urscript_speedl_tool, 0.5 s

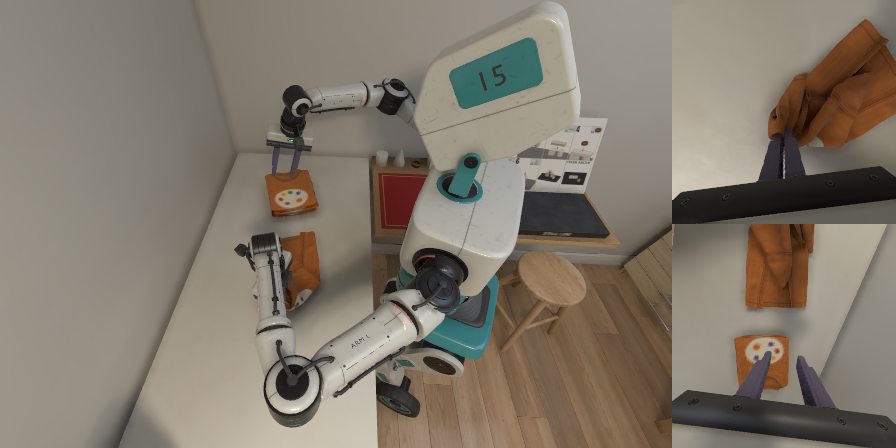R -161 654 766, -26 96 6, -96 -25 -13, 46. L -146 813 398, 0 100 1, 31 -1 95, 4. Base. Camera 1675, 1 77 64, 100 -1 0

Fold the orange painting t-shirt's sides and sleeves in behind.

speedl(in_tool([0.000, 0.000, 0.001, 0.00, -0.01, -0.01]), a=5) # right
rq_move(163) # right
speedl(in_tool([0.000, 0.000, 0.000, 0.00, 0.00, 0.00]), a=5) # left
rq_move(255) # left
set_base([0.000, 0.000, 0.538])
